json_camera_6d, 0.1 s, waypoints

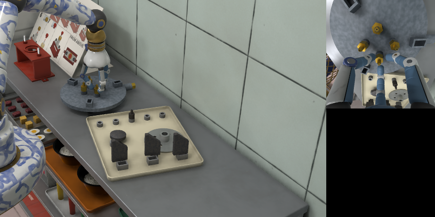R -233 -79 1940, -4 85 52, 100 6 -4, 27, tips 0 -22 147, 19 11 146, -19 11 146. Base. Camera 1040, 4 -85 -53
{"arm": {"position": [-0.233, -0.079, 1.940], "rotation": [0.063, -0.518, 0.853, 0.997, 0.063, -0.035], "gripper": 0.027, "thumb": [0.000, -0.022, 0.147], "index": [0.019, 0.011, 0.146], "middle": [-0.019, 0.011, 0.146]}, "base": [0.000, 0.000, 0.000]}

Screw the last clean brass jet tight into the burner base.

{"arm": {"position": [-0.233, -0.081, 1.940], "rotation": [-0.713, -0.393, 0.581, 0.700, -0.354, 0.620], "gripper": 0.027, "thumb": [0.000, -0.022, 0.147], "index": [0.019, 0.011, 0.147], "middle": [-0.019, 0.011, 0.146]}, "base": [0.000, 0.000, 0.000]}
